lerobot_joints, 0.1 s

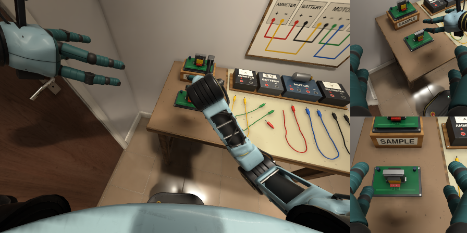R joints 28 6 -40 122 -19 -105 133, 523 -94 195, 78 -16 -60, -20 -98 0, 100, tips 19 -58 131, 19 58 131, -19 58 131, -19 -58 131. L joints 38 64 9 143 -87 86 -70, 389 182 381, 64 -52 -57, -66 -75 -4, 112, tips 19 66 131, 19 -66 131, -19 -66 131, -19 66 131. Torso joints 708. Base. Camera 124 4 556, 56 2 -83, 3 -100 0
{"right_j1.pos": 28.3, "right_j2.pos": 6.3, "right_j3.pos": -39.9, "right_j4.pos": 122.1, "right_j5.pos": -18.7, "right_j6.pos": -104.6, "right_j7.pos": 132.9, "right_grip.pos": 90, "right_thumb_x.pos": 18.6, "right_thumb_y.pos": -58.1, "right_thumb_z.pos": 131.3, "right_index_x.pos": 18.6, "right_index_y.pos": 58.1, "right_index_z.pos": 131.0, "right_middle_x.pos": -18.6, "right_middle_y.pos": 58.3, "right_middle_z.pos": 131.0, "right_ring_x.pos": -18.6, "right_ring_y.pos": -58.3, "right_ring_z.pos": 131.2, "left_j1.pos": 38.2, "left_j2.pos": 63.7, "left_j3.pos": 8.6, "left_j4.pos": 143.0, "left_j5.pos": -86.8, "left_j6.pos": 85.7, "left_j7.pos": -69.6, "left_grip.pos": 100, "left_thumb_x.pos": 18.6, "left_thumb_y.pos": 66.1, "left_thumb_z.pos": 131.0, "left_index_x.pos": 18.6, "left_index_y.pos": -66.1, "left_index_z.pos": 131.0, "left_middle_x.pos": -18.6, "left_middle_y.pos": -66.1, "left_middle_z.pos": 131.0, "left_ring_x.pos": -18.6, "left_ring_y.pos": 66.2, "left_ring_z.pos": 131.0, "t1.pos": 707.9, "forward.pos": 0.0, "left.pos": 0.0, "turn_left.pos": 0.0}

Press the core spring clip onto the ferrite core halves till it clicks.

{"right_j1.pos": 28.3, "right_j2.pos": 6.2, "right_j3.pos": -39.9, "right_j4.pos": 122.4, "right_j5.pos": -18.9, "right_j6.pos": -105.2, "right_j7.pos": 132.8, "right_grip.pos": 89, "right_thumb_x.pos": 18.6, "right_thumb_y.pos": -58.1, "right_thumb_z.pos": 131.3, "right_index_x.pos": 18.6, "right_index_y.pos": 57.7, "right_index_z.pos": 131.0, "right_middle_x.pos": -18.6, "right_middle_y.pos": 58.3, "right_middle_z.pos": 131.1, "right_ring_x.pos": -18.6, "right_ring_y.pos": -58.2, "right_ring_z.pos": 131.3, "left_j1.pos": 38.2, "left_j2.pos": 63.7, "left_j3.pos": 8.6, "left_j4.pos": 143.0, "left_j5.pos": -86.8, "left_j6.pos": 85.7, "left_j7.pos": -69.6, "left_grip.pos": 100, "left_thumb_x.pos": 18.6, "left_thumb_y.pos": 66.1, "left_thumb_z.pos": 131.0, "left_index_x.pos": 18.6, "left_index_y.pos": -66.2, "left_index_z.pos": 131.0, "left_middle_x.pos": -18.6, "left_middle_y.pos": -66.2, "left_middle_z.pos": 131.0, "left_ring_x.pos": -18.6, "left_ring_y.pos": 66.2, "left_ring_z.pos": 131.0, "t1.pos": 707.9, "forward.pos": 0.0, "left.pos": -0.1, "turn_left.pos": 0.0}
